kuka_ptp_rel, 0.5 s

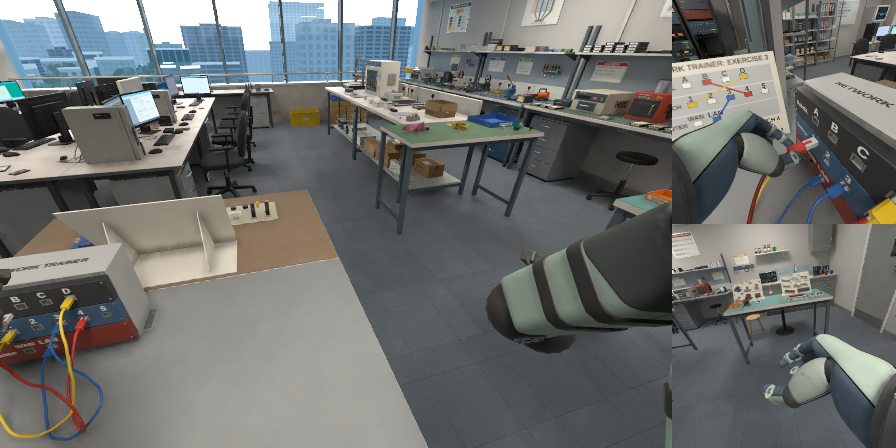R joints 157 8 -7 131 53 18 118, 451 -465 1126, 77 -31 -56, -38 -93 -1, 19, tips 13 17 104, 13 61 105, 5 36 62, -8 34 56. L joints 128 5 -36 88 5 2 93, 602 546 1071, 69 8 -72, 11 -99 0, 2, tips 15 -29 104, 15 -50 105, 6 -38 52, -8 -36 46. Torso joints 762. Base. Camera 144 -15 1518, 84 -15 -52, -17 -99 0

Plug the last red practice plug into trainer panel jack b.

R: PTP_REL {A1 -0.10, A2 0.00, A3 0.02, A4 -0.14, A5 -0.01, A6 -0.05, A7 -0.05}
R: GRIP(19.1)
L: PTP_REL {A1 -0.40, A2 0.22, A3 0.10, A4 -0.92, A5 0.07, A6 -0.49, A7 -0.01}
L: GRIP(0.5)
